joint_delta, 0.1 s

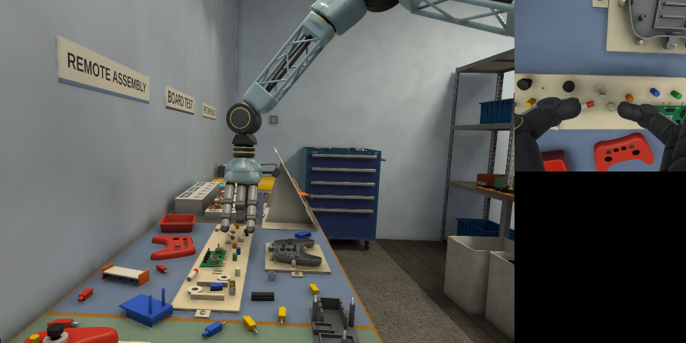R joints 61 60 21 87 -26 40 -101, 576 -532 862, 1 5 -100, 31 95 5, 45, tips 0 -36 159, 30 124 158, 0 32 160, -30 124 157. Torso joints 615. Camera 775 347 1103, -26 -96 -11, -97 26 3

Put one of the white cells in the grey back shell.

R514531532445464544377497t500501500i500499501m500495499r500498502
